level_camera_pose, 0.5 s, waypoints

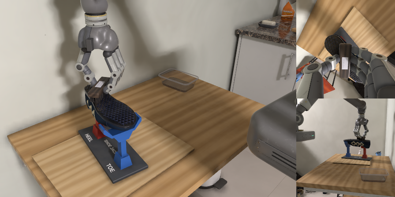R -144 350 726, -1 100 1, 98 2 -20, 28, tips 0 -28 176, 30 23 178, 0 23 177, -30 24 177. Base. Camera 588, 0 49 87, 100 1 0
R464588432499600501598502480028t500500500i500500500m500500500r500500500 B500500500

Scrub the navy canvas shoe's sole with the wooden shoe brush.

R471588420499600501598501480013t500524491i500487495m500484494r500490497
